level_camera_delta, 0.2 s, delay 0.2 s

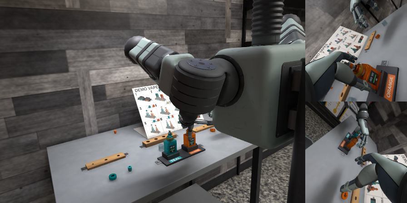R 314 317 942, 0 100 1, -97 0 -26, 78, tips 13 -6 104, 20 85 105, 6 84 105, -9 34 55. L 142 361 838, 2 95 30, -7 31 -95, 78, tips 12 6 104, 20 -85 106, 5 -85 105, -9 -34 55. Base. Camera 451, -2 24 97, 100 7 0

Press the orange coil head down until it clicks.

R500500500t500501500m500500500r500500500 L499518499500500500499t500500500i500501500m500501500r500500500 B500500500
